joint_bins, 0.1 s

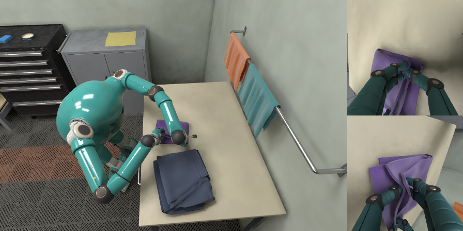R joints 86 62 -43 122 94 -59 -32, 450 4 837, 2 74 -67, -26 65 71, 0, tips 0 -9 146, 12 7 148, -12 5 148. L joints 140 11 -111 42 -73 107 -20, 585 21 834, -2 59 -81, 31 -76 -57, 0, tips 0 7 145, 12 -3 146, -12 -3 146. Torso joints 303. Base. Camera 741 -662 1802, -21 64 -74, 95 31 0

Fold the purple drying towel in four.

136 127 123 130 121 120 135 0 128 122 131 128 134 130 128 134 131 130 136 131 140 129 120 135 0 128 134 131 128 123 130 128 123 130 128 128 128 128
